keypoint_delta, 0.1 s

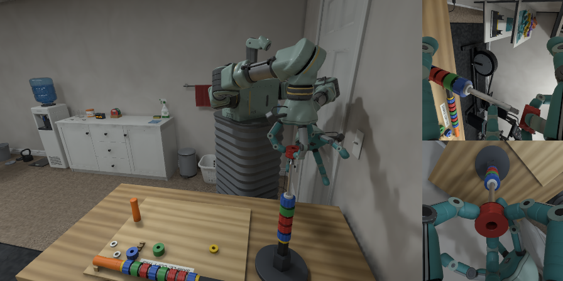R 212 244 523, 0 100 0, 1 0 100, 35, tips 0 -27 132, 21 12 132, -22 13 132. L 295 298 534, -9 50 -86, 45 -75 -48, 142, tips 0 82 147, 71 -41 147, -71 -41 147. Base. Camera 671, -1 35 94, 100 4 0

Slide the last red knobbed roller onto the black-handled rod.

R499514499501500515501500485t500504498i492498497m509496496 L501500500499501499499501499m500500500
